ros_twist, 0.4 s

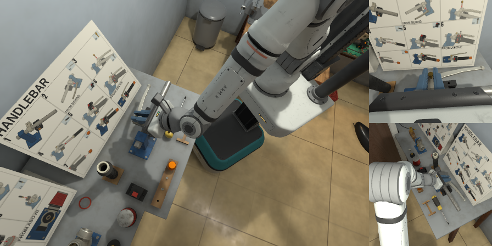R 612 -94 135, 51 -64 -57, -79 -61 -1, 11. Camera 685 174 745, -30 -26 -92, -85 52 13

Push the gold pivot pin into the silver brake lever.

twist: {linear: {x: -0.001, y: 0.002, z: -0.021}, angular: {x: 0.00, y: 0.00, z: 0.00}}
gripper: {position: 0.000}
